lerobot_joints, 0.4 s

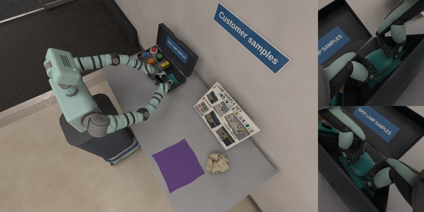R joints 57 14 -37 45 47 -40 32, 678 -55 33, 14 24 -96, 96 21 20, 4, tips 13 31 104, 18 47 105, 4 47 105. L joints 89 10 -138 38 57 -1 106, 680 21 32, 14 -24 -96, -96 22 -20, 0, tips 13 -36 103, 18 -47 105, 4 -46 104. Torso joints 295. Base. Camera 180 -656 1207, 23 37 -90, 82 -57 -2
{"right_j1.pos": 57.1, "right_j2.pos": 14.1, "right_j3.pos": -37.4, "right_j4.pos": 45.1, "right_j5.pos": 47.4, "right_j6.pos": -39.9, "right_j7.pos": 32.2, "right_grip.pos": 5, "right_thumb_x.pos": 13.1, "right_thumb_y.pos": 30.7, "right_thumb_z.pos": 104.5, "right_index_x.pos": 17.8, "right_index_y.pos": 46.6, "right_index_z.pos": 105.1, "right_middle_x.pos": 3.6, "right_middle_y.pos": 47.3, "right_middle_z.pos": 104.9, "left_j1.pos": 89.4, "left_j2.pos": 10.1, "left_j3.pos": -138.2, "left_j4.pos": 37.9, "left_j5.pos": 57.3, "left_j6.pos": -1.3, "left_j7.pos": 105.8, "left_grip.pos": 0, "left_thumb_x.pos": 12.8, "left_thumb_y.pos": -36.3, "left_thumb_z.pos": 102.8, "left_index_x.pos": 18.3, "left_index_y.pos": -47.1, "left_index_z.pos": 105.1, "left_middle_x.pos": 3.9, "left_middle_y.pos": -46.5, "left_middle_z.pos": 104.2, "t1.pos": 294.9, "forward.pos": 0.0, "left.pos": 0.0, "turn_left.pos": 0.0}

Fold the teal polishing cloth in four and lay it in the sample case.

{"right_j1.pos": 57.1, "right_j2.pos": 14.1, "right_j3.pos": -37.4, "right_j4.pos": 45.1, "right_j5.pos": 47.4, "right_j6.pos": -39.9, "right_j7.pos": 32.1, "right_grip.pos": 15, "right_thumb_x.pos": 12.9, "right_thumb_y.pos": 26.0, "right_thumb_z.pos": 105.2, "right_index_x.pos": 17.7, "right_index_y.pos": 52.3, "right_index_z.pos": 105.7, "right_middle_x.pos": 3.6, "right_middle_y.pos": 52.5, "right_middle_z.pos": 105.6, "left_j1.pos": 89.4, "left_j2.pos": 10.4, "left_j3.pos": -137.3, "left_j4.pos": 38.4, "left_j5.pos": 56.9, "left_j6.pos": -1.9, "left_j7.pos": 105.7, "left_grip.pos": 14, "left_thumb_x.pos": 12.7, "left_thumb_y.pos": -26.3, "left_thumb_z.pos": 104.1, "left_index_x.pos": 17.5, "left_index_y.pos": -51.3, "left_index_z.pos": 105.0, "left_middle_x.pos": 3.9, "left_middle_y.pos": -51.6, "left_middle_z.pos": 105.1, "t1.pos": 294.9, "forward.pos": 0.1, "left.pos": 0.0, "turn_left.pos": 0.0}
